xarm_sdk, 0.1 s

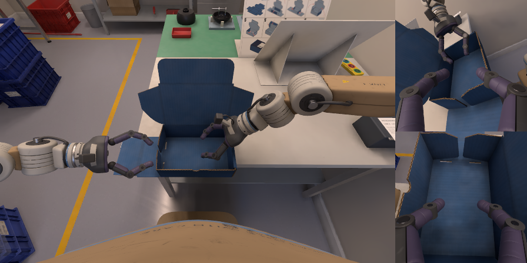R 353 -21 870, -1 68 -73, 100 0 -1, 50, tips 0 -34 146, 0 33 147. L 297 136 931, 18 -95 -26, -86 -2 -51, 40, tips 0 31 145, 0 -25 145. Base. Head 0 56. Camera 93 2 1338, 56 0 -83, 0 -100 0
right.set_servo_cartesian([352.7, -21.4, 869.8, -179.5, -42.9, 89.7])
right.set_gripper_position(337)
right.move_thumb(0.0, -33.6, 145.9)
right.move_index(0.0, 33.0, 146.9)
left.set_servo_cartesian([297.0, 135.8, 930.9, -117.5, -55.2, -146.1])
left.set_gripper_position(272)
left.move_thumb(0.0, 31.4, 145.0)
left.move_index(0.0, -25.4, 144.7)
base.move(0.0, 0.0, 0.0)
head.move(0.0, 56.1)

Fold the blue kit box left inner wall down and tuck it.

right.set_servo_cartesian([352.0, -13.3, 847.3, -180.1, -40.1, 90.0])
right.set_gripper_position(338)
right.move_thumb(0.0, -33.6, 146.3)
right.move_index(0.0, 33.1, 146.9)
left.set_servo_cartesian([265.4, 169.2, 906.3, -103.7, -39.4, -155.0])
left.set_gripper_position(387)
left.move_thumb(0.0, 37.5, 145.9)
left.move_index(0.0, -36.8, 146.2)
base.move(-0.1, 0.0, 0.0)
head.move(0.1, 56.0)
